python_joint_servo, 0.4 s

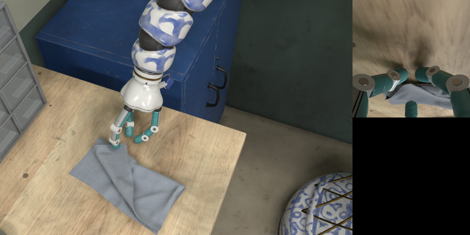R joints 13 32 -33 -6 19 -16 -88, 736 351 20, 12 40 -91, -70 68 21, 35, tips 0 -14 147, 12 7 147, -42 24 147. Torso joints 624. Camera 452 781 760, 23 -56 -80, -93 -38 0
arm.servo_j([0.221, 0.561, -0.583, -0.100, 0.324, -0.274, -1.535])
arm.gripper.move(0.035)
arm.move_thumb(0.000, -0.014, 0.147)
arm.move_index(0.012, 0.007, 0.147)
arm.move_middle(-0.042, 0.024, 0.147)
torso.move(0.624)

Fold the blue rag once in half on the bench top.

arm.servo_j([0.136, 0.551, -0.532, -0.095, 0.288, -0.278, -1.537])
arm.move_thumb(0.000, -0.014, 0.146)
